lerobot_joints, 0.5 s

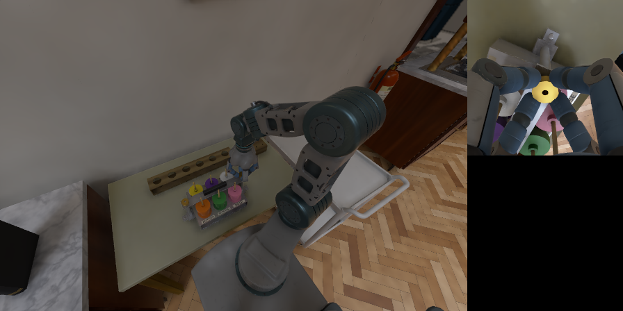R joints 71 -79 -5 135 -1 50 -150, 365 -118 140, -1 1 -100, -93 36 1, 21, tips 0 -19 157, 20 0 157, 0 20 157, -20 0 157. Torso joints 585. Base. Camera 8 125 754, 57 -32 -76, -49 -87 0
{"j1.pos": 70.7, "j2.pos": -78.8, "j3.pos": -4.7, "j4.pos": 135.4, "j5.pos": -0.7, "j6.pos": 49.7, "j7.pos": -150.4, "grip.pos": 13, "thumb_x.pos": 0.0, "thumb_y.pos": -19.5, "thumb_z.pos": 157.3, "index_x.pos": 19.6, "index_y.pos": 0.0, "index_z.pos": 157.2, "middle_x.pos": 0.0, "middle_y.pos": 20.3, "middle_z.pos": 157.3, "ring_x.pos": -20.4, "ring_y.pos": 0.0, "ring_z.pos": 156.9, "t1.pos": 585.5, "forward.pos": 0.0, "left.pos": 0.0, "turn_left.pos": 0.0}

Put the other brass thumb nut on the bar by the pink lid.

{"j1.pos": 71.4, "j2.pos": -75.1, "j3.pos": -4.3, "j4.pos": 136.6, "j5.pos": -5.3, "j6.pos": 47.1, "j7.pos": -109.8, "grip.pos": 4, "thumb_x.pos": 0.0, "thumb_y.pos": -11.6, "thumb_z.pos": 153.7, "index_x.pos": 7.6, "index_y.pos": 1.0, "index_z.pos": 151.3, "middle_x.pos": 0.0, "middle_y.pos": 6.7, "middle_z.pos": 150.6, "ring_x.pos": -9.4, "ring_y.pos": 1.0, "ring_z.pos": 151.9, "t1.pos": 585.2, "forward.pos": -0.1, "left.pos": 0.0, "turn_left.pos": 0.0}
